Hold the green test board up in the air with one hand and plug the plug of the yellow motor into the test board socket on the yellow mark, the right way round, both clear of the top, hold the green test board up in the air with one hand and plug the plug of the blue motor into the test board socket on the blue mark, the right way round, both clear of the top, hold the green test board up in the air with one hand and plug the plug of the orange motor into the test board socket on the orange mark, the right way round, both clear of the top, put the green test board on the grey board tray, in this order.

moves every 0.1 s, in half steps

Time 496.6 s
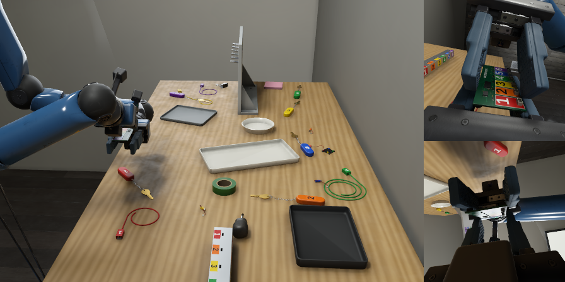C524 R445608513505555583400500506039e367597446 L444617495494500400400500506046e370598549

hold
R500500500
R500502500503500500500
R500506500
R499506502503500500500
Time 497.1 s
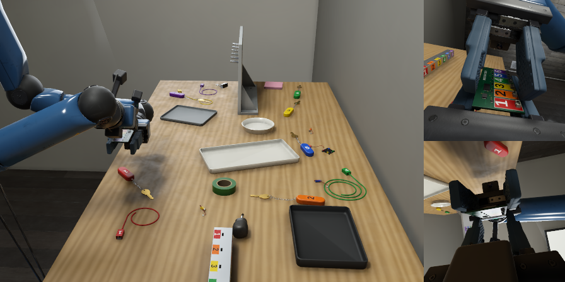C524 R445609513505554584400500506039e367597446 L444617495494500400400500506046e370598549

R499504502
R499504502502500501500
hold
hold
L500500500500500500480
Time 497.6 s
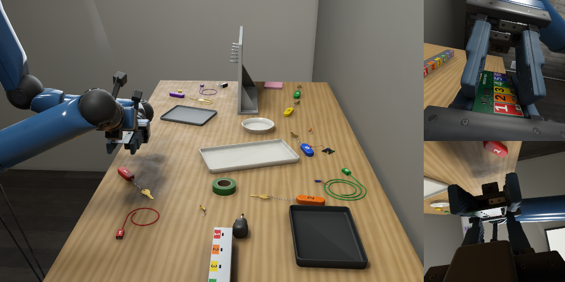C524 R445610513505553584400500506039e366597446 L444617495494500400400500506046e370598549

hold
hold
hold
hold
hold
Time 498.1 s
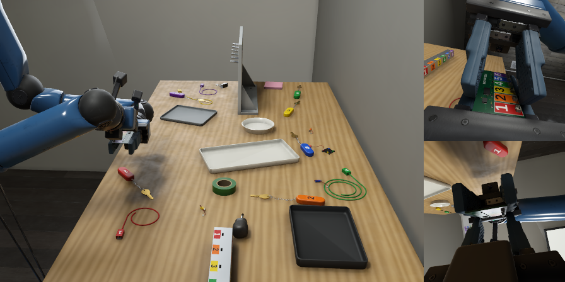C524 R445610513505553584400500506039e366597446 L444617495494500400400500506037e370598549

hold
hold
R500498500500500500510
R500498500500500500509
hold
